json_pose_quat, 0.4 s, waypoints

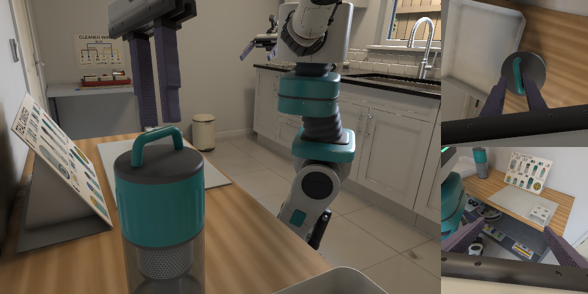R 314 -261 336, 19 85 -48, 97 -24 -4, 128. L 155 785 326, -22 27 -94, 93 -24 -29, 36. Camera -69 1129 429, 34 -87 -34, -93 -37 1
{"right": {"position": [0.314, -0.261, 0.336], "rotation": [0.327, -0.686, -0.521, -0.389], "gripper": 0.128}, "left": {"position": [0.155, 0.785, 0.326], "rotation": [0.176, -0.789, -0.589, 0.009], "gripper": 0.036}}

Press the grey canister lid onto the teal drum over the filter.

{"left": {"position": [0.140, 0.712, 0.370], "rotation": [0.175, -0.788, -0.590, 0.009], "gripper": 0.075}}
